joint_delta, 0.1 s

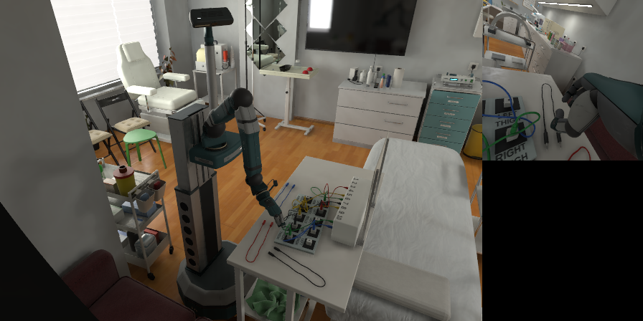R joints 27 44 127 -43 21, 539 -213 988, 35 6 -94, 71 -67 22, 10, tips 18 29 106, 18 64 108, 7 44 74. Torso joints 798. Base. Camera 936 -1193 1915, -45 74 -49, 86 50 -3

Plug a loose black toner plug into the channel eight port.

R545508510499650501t500500500i500500500m500499500 B500500500
